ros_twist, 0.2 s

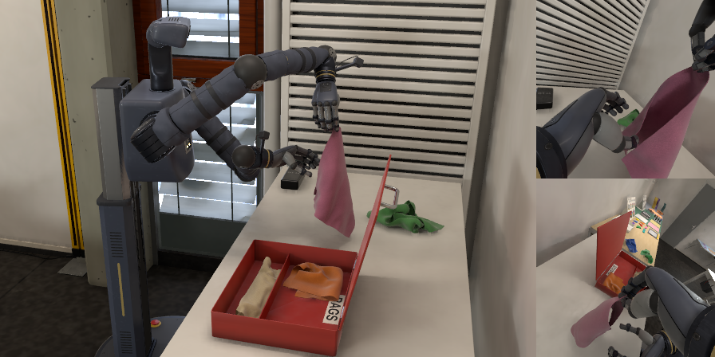R 581 -89 1188, 16 -7 -98, -12 -99 5, 0, tips 13 48 120, 21 53 125, 4 54 124, -13 51 122, -28 52 110. L 520 -42 1040, 87 -21 -44, -34 -90 -26, 55, tips 15 -12 124, 21 -82 126, 4 -82 125, -12 -82 122, -28 -85 109. Base. Camera 482 -1882 1747, -5 92 -38, 100 6 0

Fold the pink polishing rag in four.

right_twist: {linear: {x: 0.000, y: 0.000, z: 0.000}, angular: {x: 0.00, y: 0.00, z: 0.00}}
right_gripper: {position: 0.000}
right_thumb: {thumb_x: 0.000, thumb_y: 0.000, thumb_z: 0.000}
right_index: {index_x: 0.000, index_y: 0.000, index_z: 0.000}
right_middle: {middle_x: 0.000, middle_y: 0.000, middle_z: 0.000}
right_ring: {ring_x: 0.000, ring_y: 0.000, ring_z: 0.000}
right_little: {little_x: 0.000, little_y: 0.000, little_z: 0.000}
left_twist: {linear: {x: 0.003, y: -0.010, z: 0.003}, angular: {x: 0.00, y: 0.00, z: 0.06}}
left_gripper: {position: 0.055}
left_thumb: {thumb_x: 0.000, thumb_y: 0.000, thumb_z: 0.000}
left_index: {index_x: 0.000, index_y: 0.000, index_z: 0.000}
left_middle: {middle_x: 0.000, middle_y: 0.000, middle_z: 0.000}
left_ring: {ring_x: 0.000, ring_y: 0.000, ring_z: 0.000}
left_little: {little_x: 0.000, little_y: 0.000, little_z: 0.000}
cmd_vel: {linear: {x: 0.000, y: 0.000}, angular: {z: 0.00}}
